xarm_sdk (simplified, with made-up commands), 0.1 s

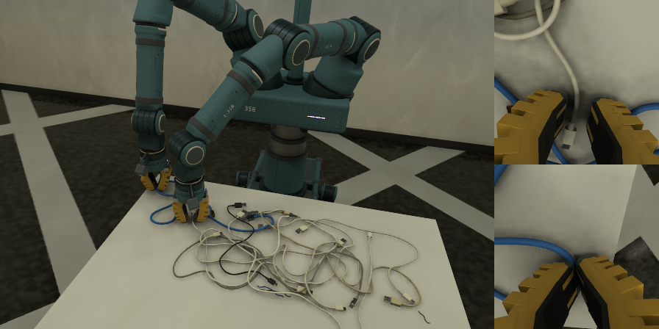R 496 -312 16, 0 0 -100, 26 -96 0, 0. L 591 -173 13, 0 1 -100, 30 -95 -1, 19. Camera 1243 102 611, -83 -18 -53, -23 97 3
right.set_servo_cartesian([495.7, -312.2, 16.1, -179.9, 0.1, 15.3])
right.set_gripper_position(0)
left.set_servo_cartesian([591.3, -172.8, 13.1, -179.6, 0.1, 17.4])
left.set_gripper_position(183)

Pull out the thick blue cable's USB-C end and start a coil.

right.set_servo_cartesian([496.0, -312.2, 16.0, -180.0, 0.1, 15.4])
left.set_servo_cartesian([590.7, -171.0, 6.1, -179.9, 0.0, 17.1])
left.set_gripper_position(42)
